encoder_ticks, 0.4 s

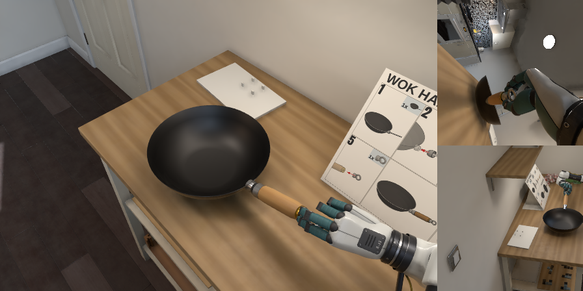R joints 36 38 72 127 -92 -111, 541 -245 127, 49 77 -41, -42 62 66, 18, tips 15 29 124, 24 62 125, 6 62 125, -10 40 66, -21 40 59. Torso joints 315. Base. Camera 148 -221 732, 63 25 -74, 34 -94 -3
2461,2477,2863,3497,1000,787,18,15,29,124,24,62,125,6,62,125,-10,40,66,-21,40,59,315,0,0,2048

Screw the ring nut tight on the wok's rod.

2342,2520,2963,3592,1245,1054,1,17,46,119,23,53,122,6,54,122,-10,40,60,-21,40,55,315,0,0,2048
